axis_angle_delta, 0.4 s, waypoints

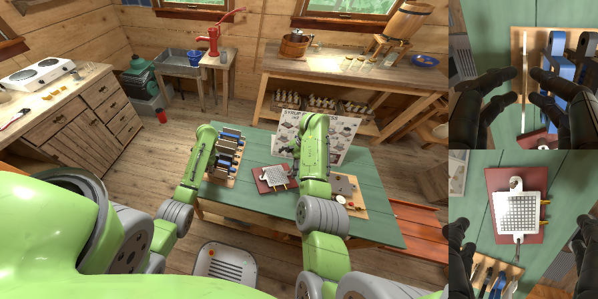R 561 -196 200, 0 0 -100, -91 -42 0, 126, tips 18 -74 147, 18 74 147, -18 74 147, -18 -74 147. L 480 182 131, 0 0 -100, 100 -6 0, 14, tips 18 15 146, 18 -15 146, -18 -15 146, -18 15 146. Base. Camera 105 18 832, 58 14 -80, 24 -97 0

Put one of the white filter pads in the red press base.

right position: 0.0 0.0 0.0; index: 0.0 0.0 0.0; middle: 0.0 0.0 0.0
left position: 0.0 0.0 -0.6; rotation: 0.45 -0.08 0.89 0.8; gripper: 1.4; thumb: 0.0 0.0 0.0; index: 0.0 0.0 0.0; middle: 0.0 0.0 0.0; ring: 0.0 0.0 0.0
base: 0.0 0.0 0.0
